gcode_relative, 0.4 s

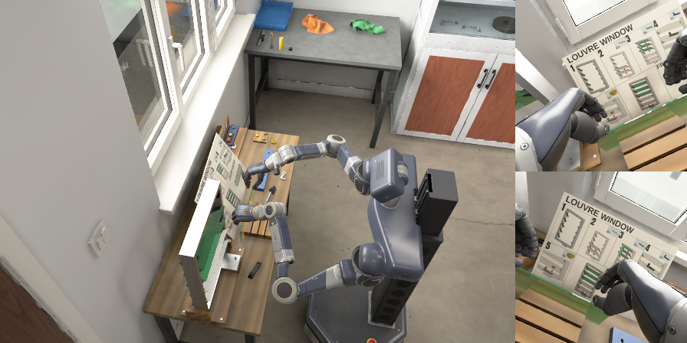R 592 -194 152, 19 27 -94, 98 0 20, 10, tips 15 34 124, 21 59 125, 4 59 125, -13 60 121, -27 62 109. L 592 -22 151, 19 -26 -95, -98 0 -20, 10, tips 15 -34 124, 21 -60 125, 4 -59 126, -13 -60 122, -28 -62 109. Base. Camera 309 996 1617, 14 -65 -74, -98 -20 -1

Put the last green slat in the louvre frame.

T1 G91 G1 X0.2 Y-3.5 Z-4.8 A0.0 B0.2 C-0.1 S10.0
T2 G91 G1 X-0.4 Y-4.4 Z-4.8 A0.0 B0.5 C0.1 S10.6
